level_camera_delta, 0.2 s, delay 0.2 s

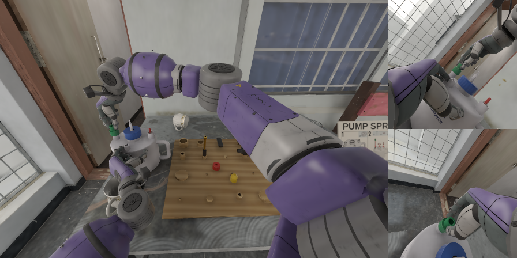R -314 249 446, 0 100 0, -83 1 55, 13, tips 13 32 124, 24 62 125, 6 60 124, -10 40 62. L -217 312 376, 7 13 99, 97 20 -10, 42, tips 15 -8 125, 15 -86 125, 6 -44 74, -10 -40 66. Base. Head -48 31. Camera 444, 0 51 86, 100 0 0

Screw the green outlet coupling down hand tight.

R498500500500598500487t505515495i498491497m500494498r500501496 L500503500499500499497t500500500i498505500m500500500r500500500 B500500500 E500500
